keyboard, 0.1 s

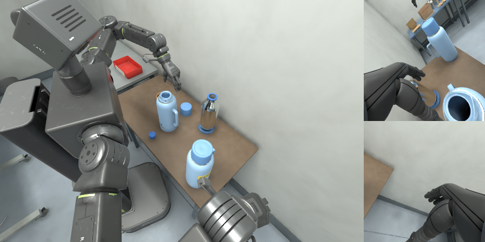R 153 472 83, 0 100 0, 93 0 38, 81, tips 13 -10 103, 18 89 104, 3 90 105, -11 90 102, -24 88 86. L -53 527 653, 1 100 0, -70 0 71, 81, tips 13 10 104, 20 -88 105, 6 -88 105, -8 -34 56, -18 -33 50. Base. Camera 872, 0 78 62, 100 0 0

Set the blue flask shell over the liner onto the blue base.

L> a9 f6 w1 e1
